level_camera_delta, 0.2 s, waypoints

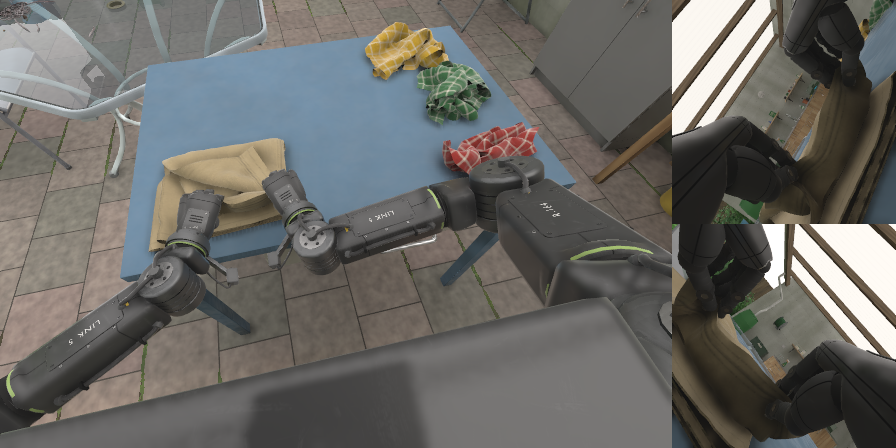R -121 488 364, -20 72 67, -49 -66 56, 1, tips 14 31 104, 19 45 106, 2 43 107, -11 40 102, -24 41 92. L -238 489 323, -20 72 67, -23 63 -74, 0, tips 17 -42 101, 19 -53 108, 4 -37 103, -11 -40 102, -24 -41 92. Base. Head -12 60. Camera 1331, 0 87 50, 100 0 0

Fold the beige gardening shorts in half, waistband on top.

R501505500487503499513t498491500i499512499m501514498r500518500l500516500 L498505498489497495513t496520503i499495498m500483502r500484500l500481500 B500500500 E499499
